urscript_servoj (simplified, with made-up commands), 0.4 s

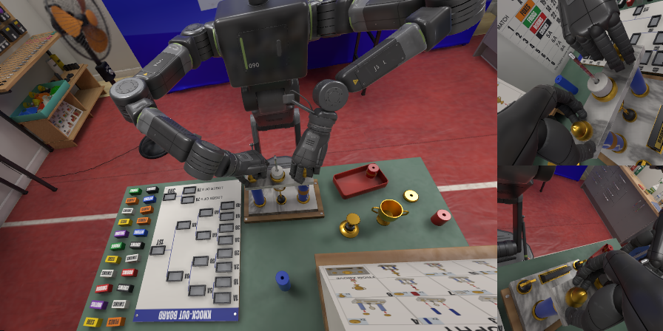R joints 94 28 -98 78 132 -78 -83, 448 -68 1065, 0 0 -100, -59 80 0, 32, tips 15 23 125, 24 70 125, 6 69 125, -10 41 63, -22 40 56. L joints 114 38 -121 117 67 -43 58, 444 81 1065, 0 1 -100, -83 56 1, 33, tips 17 -23 125, 24 -73 125, 6 -70 125, -10 -41 63, -21 -38 56. Torso joints 391. Base. Camera 828 28 1641, -59 -15 -80, -1 98 -18
right: servoj([1.6397, 0.4847, -1.7174, 1.3537, 2.2962, -1.3593, -1.4474])
right: rq_move(171)
right: set_thumb([0.015, 0.023, 0.125])
right: set_index([0.024, 0.070, 0.125])
right: set_middle([0.006, 0.069, 0.125])
right: set_ring([-0.010, 0.041, 0.063])
right: set_little([-0.022, 0.040, 0.056])
left: servoj([1.9854, 0.6662, -2.1079, 2.0496, 1.1674, -0.7529, 1.0106])
left: rq_move(167)
left: set_thumb([0.017, -0.023, 0.125])
left: set_index([0.024, -0.073, 0.125])
left: set_middle([0.006, -0.070, 0.125])
left: set_ring([-0.010, -0.041, 0.063])
left: set_little([-0.021, -0.038, 0.056])
set_torso([0.391])
set_base([0.000, 0.000, 0.0000])

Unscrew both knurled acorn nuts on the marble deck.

right: servoj([1.7110, 0.6330, -1.8072, 1.5995, 2.2024, -0.9814, -0.9523])
right: rq_move(172)
right: set_index([0.024, 0.069, 0.125])
right: set_ring([-0.010, 0.041, 0.066])
right: set_little([-0.021, 0.040, 0.059])
left: servoj([1.8908, 0.7300, -2.0240, 1.8886, 1.7424, -0.6257, -0.0219])
left: rq_move(239)
left: set_thumb([0.017, -0.045, 0.119])
left: set_index([0.022, -0.062, 0.123])
left: set_middle([0.006, -0.061, 0.122])
left: set_ring([-0.010, -0.041, 0.061])
left: set_little([-0.020, -0.040, 0.056])
set_base([0.000, 0.000, 0.0001])
